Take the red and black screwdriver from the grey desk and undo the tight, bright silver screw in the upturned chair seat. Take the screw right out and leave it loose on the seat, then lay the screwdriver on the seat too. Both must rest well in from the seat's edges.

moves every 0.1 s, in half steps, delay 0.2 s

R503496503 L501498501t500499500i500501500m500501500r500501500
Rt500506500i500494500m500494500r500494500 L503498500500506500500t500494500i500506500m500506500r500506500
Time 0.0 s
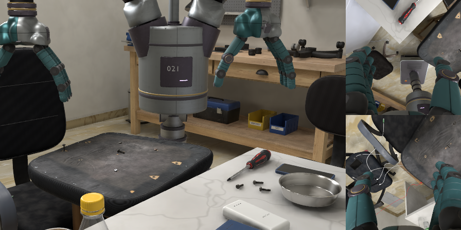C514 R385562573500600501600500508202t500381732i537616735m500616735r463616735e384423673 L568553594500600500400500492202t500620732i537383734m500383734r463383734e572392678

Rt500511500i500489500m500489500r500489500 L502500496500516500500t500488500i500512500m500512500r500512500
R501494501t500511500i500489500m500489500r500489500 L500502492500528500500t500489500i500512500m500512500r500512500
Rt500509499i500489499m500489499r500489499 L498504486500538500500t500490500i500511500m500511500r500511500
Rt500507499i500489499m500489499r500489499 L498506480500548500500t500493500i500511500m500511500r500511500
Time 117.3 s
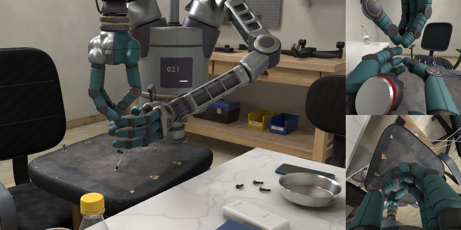C514 R457571552499600500400499500000t500495729i537496729m500517735r463497729e451425648 L458589558444500417417500556003t500515730i537483734m500484734r463494734e594537675

Rt500508494i500505502m500488496r500504502 Lt500493498i500503499m500505499r500503499
Rt500506496i500505503m500490497r500505503 Lt500483493i500508497m500510496r500508496
Rt500506496i500504502m500491497 Lt500479490i500511496m500512495r500510495
R501486501t500497498i500510502m500498498r500509502 Lt500506504i500488504m500488504r500485505
R500474503t500479502i500522503m500513500r500522503 Lt500561515i500450513m500446510r500436514
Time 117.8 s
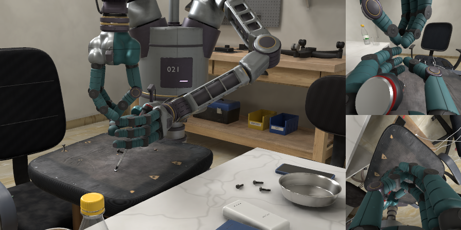C514 R457571552498600500400498500000t500494729i537500731m500516735r463500731e451425648 L458589558444500417417500556000t500509728i537486732m500486734r463498732e595537675

R500458503t500467503i500525503m500522501r500524502 Lt500598509i500414508m500408504r500392506
R501448504t500468503i500529502m500523501r500529502 Lt500594500i500416498m500423499r500417500
R501444501500504500500i500520501r500520501 Lt500561491i500446492m500454493r500453493
R498444504501510499500m500505500 Lt500532491i500471492m500476493r500475492
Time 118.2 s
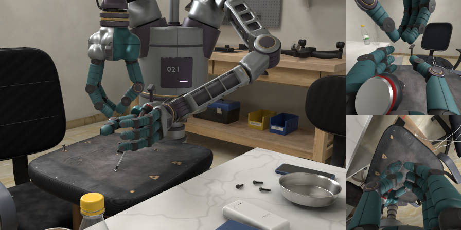C514 R456565552498600499400498500031t500472731i537522734m500531735r463521734e450420650 L458589558444501417417500556125t500572743i537426744m500419744r463422745e594537675

R493456504503518495500t500497500 Lt500516495e493494493
R490468504503526492500 L500496500500502500500t500510497e492484485
R487480504502530490500t500501500m500499500 L500496500500504500500e494476481
R488488505503532489500 L503496500500504500500t500502499e497474481
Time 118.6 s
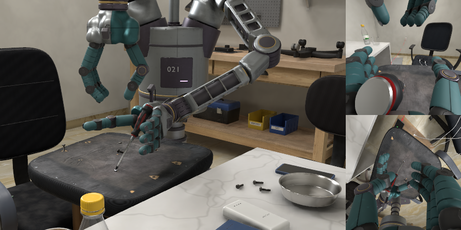C514 R456555552501600500401501510054t500457731i537537735m500540735r463537735e449416652 L458589559444500417417500556202t500618733i537384735m500384736r463386735e594535674

R488494505505530488500 L501498501500506500500t500499500m500500499
R488494505505528488500 L500496500500508500500
R488496505506528486500t500502501m500499500 L501496499501510499500
R491498505506528486500 L503496500501510499500
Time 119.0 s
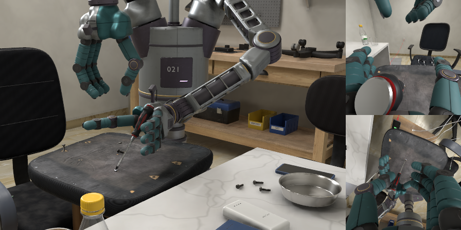C514 R453554552509600501406508533053t500458731i537538735m500539735r463538735e444416652 L458589558441500419419500559202t500620732i537383735m500384735r463384734e595531671

R488500505506528486500 L503496500500510500500
R488500505507526483500 L503496500500512500500
R487502504508526482500 L503496500500514500500
R487502504509526484500 L504496499500514500500
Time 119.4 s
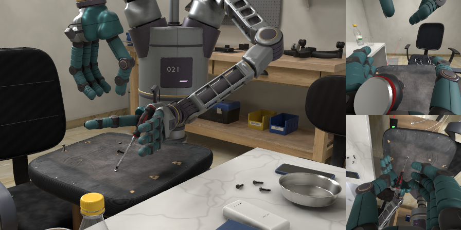C514 R451554553520598503417515553050t500460732i537538735m500538735r463538735e437419651 L458589558435500424424499565202t500620732i537383735m500383734r463384734e596528670

R488504505511524482500 L504496499499514499500
R490504506511524482500 L504496499499516499500
R488504505511524482500 L501496499500516500500
R488506505512524481500 L503496497501516499500
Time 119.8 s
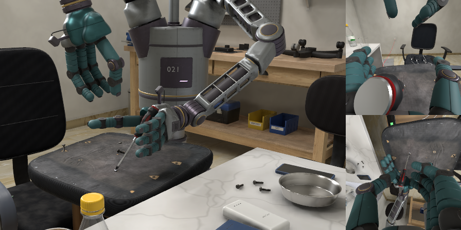C514 R449555554534594506433520571050t500460732i537538735m500538735r463538735e430425650 L459589558426500432432500574202t500620732i537383735m500383734r463384734e596522667

R488508505512524481500 L503496497501516499500i500499499
R490508504512522481500 L501496499499516499500
R490506504515520481500 L501494499499514499500
R488510505515520481500 L501496499500514500500
